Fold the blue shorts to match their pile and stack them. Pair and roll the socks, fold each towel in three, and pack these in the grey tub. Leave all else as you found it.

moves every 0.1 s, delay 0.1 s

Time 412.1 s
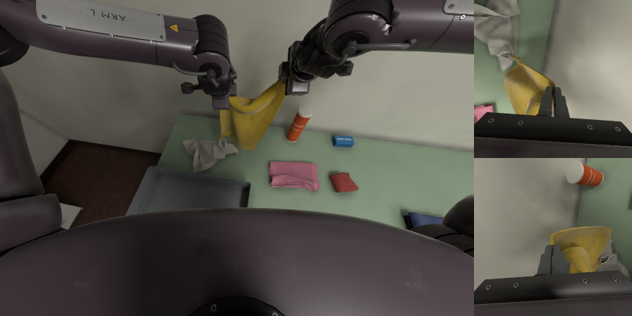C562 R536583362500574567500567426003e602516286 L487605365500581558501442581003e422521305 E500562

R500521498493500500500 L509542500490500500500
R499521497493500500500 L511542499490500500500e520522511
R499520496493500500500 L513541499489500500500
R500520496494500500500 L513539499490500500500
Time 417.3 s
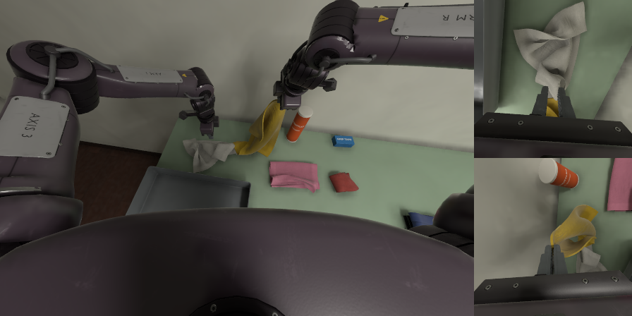C562 R536599360500585553499553415003e599520291 L466656359500600503501497600016e422547310 E500562

L487519500
L494509499
L498502499500500500500
hold
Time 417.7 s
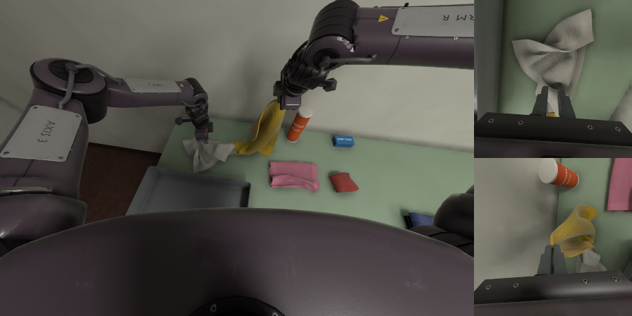C562 R536599360500585553500553415003e599520290 L461663360500600500501500600016e422551310 E500562

hold
hold
hold
L500499499
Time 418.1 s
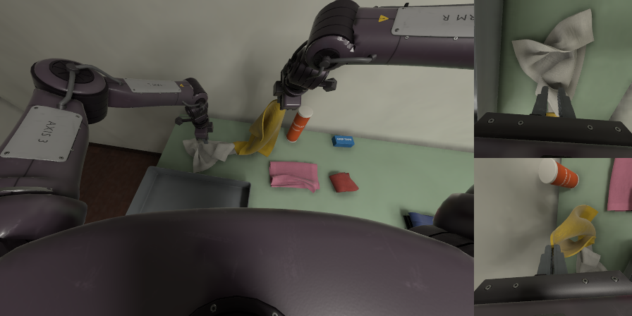C562 R536599360500585553499553415003e599520290 L461663360500600500501500600016e422551310 E500562

L501499499
hold
L500499498
hold
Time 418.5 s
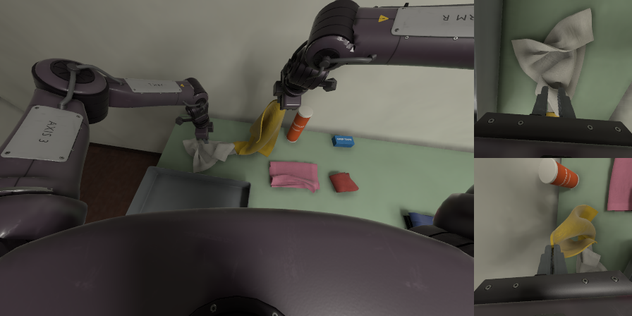C562 R536599360500585553499553415003e599520290 L461663360500600500501500600016e423551310 E500562

hold
hold
hold
hold
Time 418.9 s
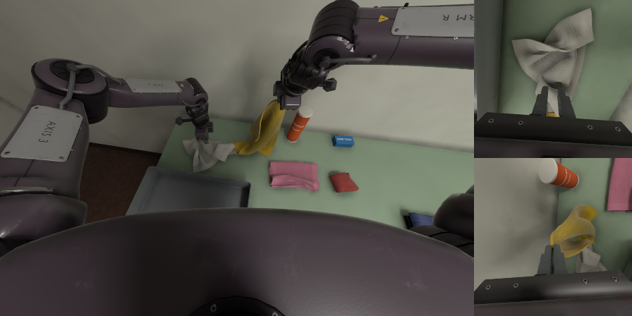C562 R536599360500585553500553415003e599520290 L461663360500600500501500600016e423551310 E500562

hold
hold
hold
hold
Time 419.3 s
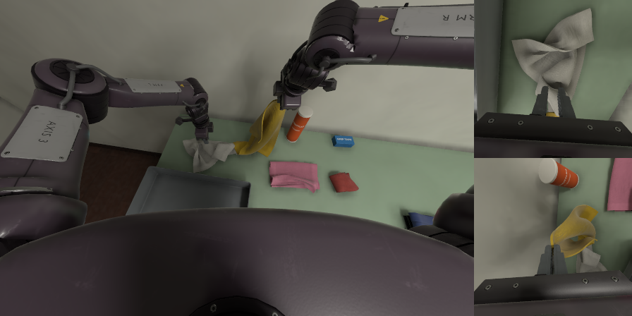C562 R536599360500585553500553415003e599520290 L461663360500600500501500600016e423551310 E500562

hold
hold
hold
hold
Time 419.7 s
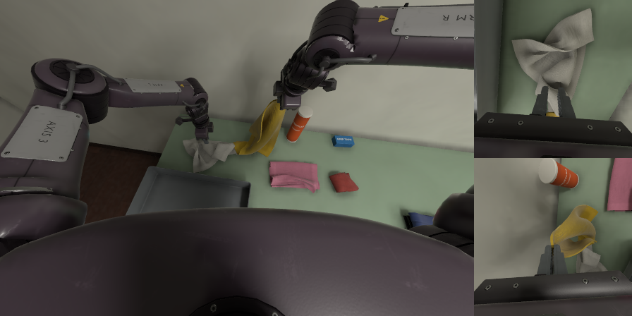C562 R536599360500585553499553415003e599520290 L461663360500600500501500600016e423551310 E500562

hold
hold
hold
hold
